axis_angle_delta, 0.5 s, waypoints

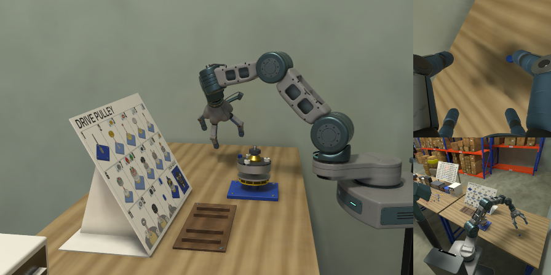R 489 -419 116, -25 -60 -76, 41 65 -64, 126, tips 0 -72 157, 75 0 158, 0 74 158, -74 0 158. Base. Camera 776 1394 473, -12 -97 -21, -99 12 1

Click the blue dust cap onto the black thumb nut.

position: -1.5 -0.2 -0.9; rotation: 0.88 -0.47 0.07 7.5; gripper: 8.3; thumb: 0.0 2.4 0.0; index: -2.1 0.0 0.0; middle: 0.0 -2.3 0.0; ring: 2.2 0.0 0.0
base: 0.0 0.0 -0.1
